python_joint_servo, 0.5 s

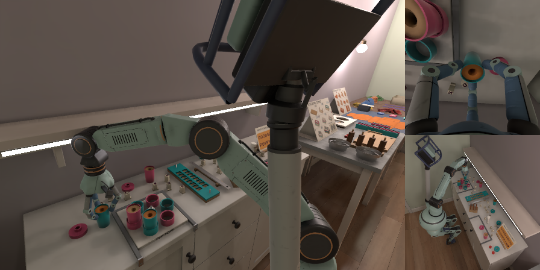R joints -43 35 60 -9 75 -22, 462 405 67, 1 1 -100, 40 92 1, 42, tips 0 -29 147, 25 15 147, -25 15 147. Torso joints 88. Base. Camera -148 510 573, 70 -61 -38, -64 -76 5
arm.servo_j([-0.747, 0.612, 1.047, -0.156, 1.311, -0.389])
arm.gripper.move(0.042)
arm.move_thumb(0.000, -0.029, 0.147)
arm.move_index(0.025, 0.015, 0.147)
arm.move_middle(-0.025, 0.015, 0.147)
torso.move(0.088)
base.move(0.000, 0.000, 0.000)

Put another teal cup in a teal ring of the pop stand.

arm.servo_j([-0.749, 0.609, 1.033, -0.156, 1.328, -0.390])
arm.gripper.move(0.024)
arm.move_thumb(0.000, -0.017, 0.142)
arm.move_index(0.010, 0.006, 0.140)
arm.move_middle(-0.010, 0.006, 0.140)
